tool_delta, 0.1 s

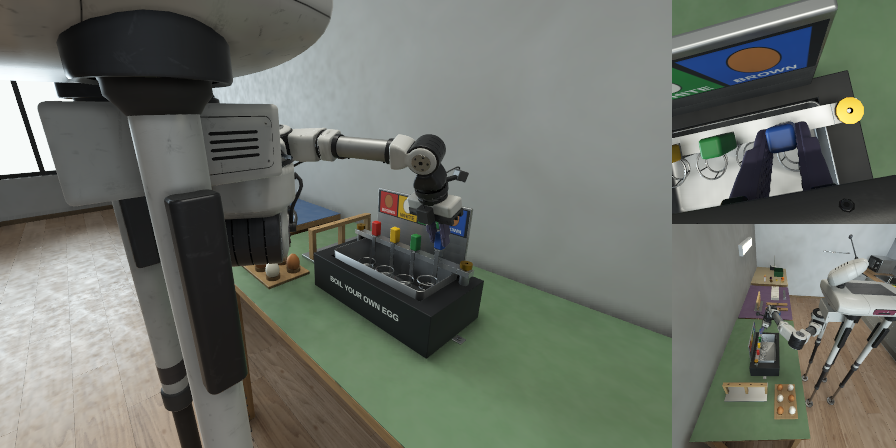R 247 287 697, 30 92 25, 64 1 -77, 21. Base. Camera 1275, 0 33 94, 100 1 0

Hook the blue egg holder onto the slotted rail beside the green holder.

R500499501500500500492 B500500500
